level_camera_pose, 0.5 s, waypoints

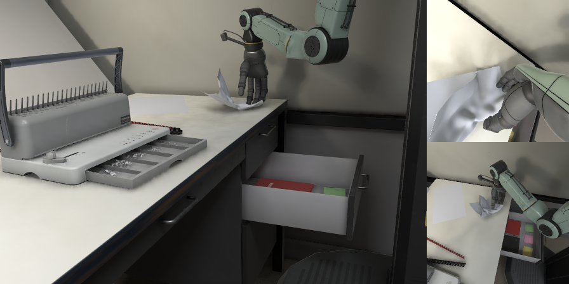R 110 262 1493, -22 87 -44, 38 49 78, 85, tips 20 4 149, 27 108 150, 5 108 150, -16 109 145. Camera 619, -1 27 96, 100 3 0
R527565623478587456538549578085t500500500i500500500m500500500r500500500

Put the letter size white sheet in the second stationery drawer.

R530566629495589455510546588086i500502500m500501500r501499500
